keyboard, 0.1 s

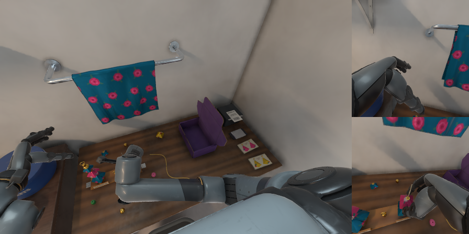R -215 602 273, -42 91 0, 23 11 97, 21, tips 17 19 124, 26 70 125, 6 44 67, -13 41 60. L -398 416 247, 32 62 71, 73 32 -61, 96, tips 17 13 122, 29 -106 123, 6 -107 125, -18 -107 121. Base. Camera 1492, 0 75 66, 100 0 0

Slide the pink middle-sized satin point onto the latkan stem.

R> z2 thumb 0 -2 0 index 0 2 0
